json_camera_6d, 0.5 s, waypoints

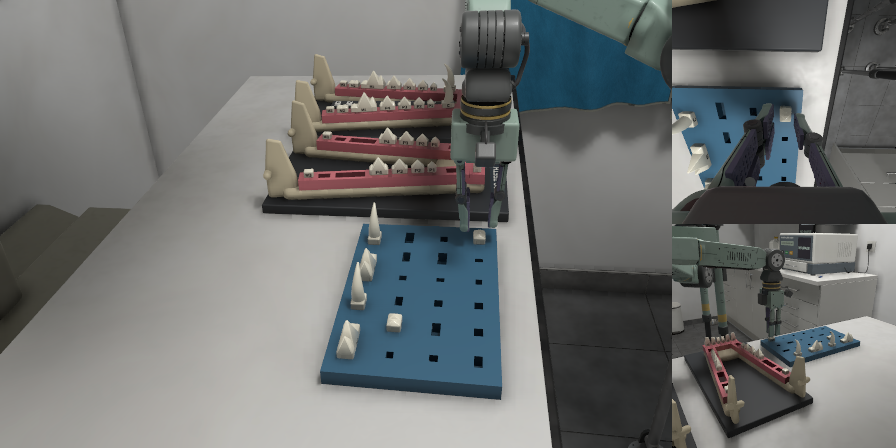R 202 -15 909, 6 85 53, 98 4 -18, 26. Camera 538, -7 -85 -52
{"arm": {"position": [0.202, -0.015, 0.909], "rotation": [0.175, -0.528, 0.831, 0.983, 0.038, -0.182], "gripper": 0.026}}

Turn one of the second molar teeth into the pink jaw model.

{"arm": {"position": [0.204, -0.010, 0.910], "rotation": [0.190, -0.520, 0.833, 0.979, 0.041, -0.198], "gripper": 0.026}}
